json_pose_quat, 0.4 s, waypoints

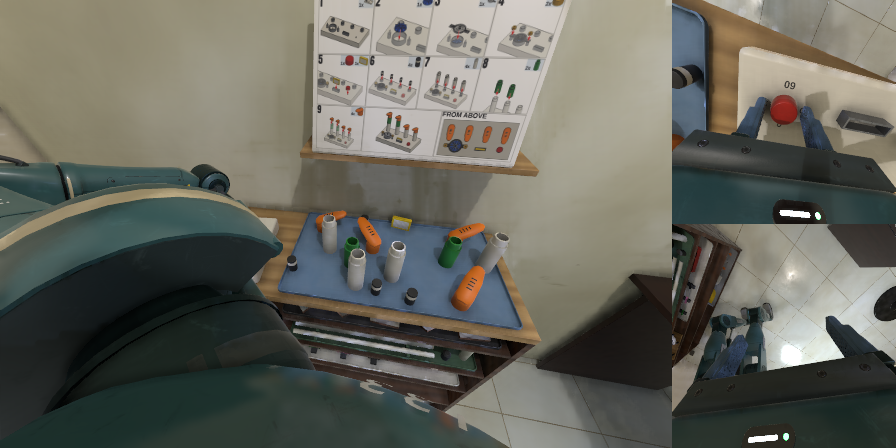R 283 -361 257, 0 0 -100, 0 -100 0, 110. L 162 559 66, 0 0 -100, -71 70 0, 49. Base. Head 49 41. Camera 84 64 532, 49 57 -66, 76 -65 0
{"right": {"position": [0.283, -0.361, 0.257], "rotation": [0.000, -1.000, 0.000, 0.000], "gripper": 0.110}, "left": {"position": [0.162, 0.559, 0.066], "rotation": [0.001, -0.387, 0.922, 0.001], "gripper": 0.049}, "base": [0.000, 0.000, 0.000], "head": [0.862, 0.720]}

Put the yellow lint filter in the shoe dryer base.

{"right": {"position": [0.282, -0.361, 0.257]}, "left": {"position": [0.162, 0.559, 0.075], "rotation": [0.004, -0.386, 0.923, 0.004], "gripper": 0.048}, "head": [0.860, 0.720]}
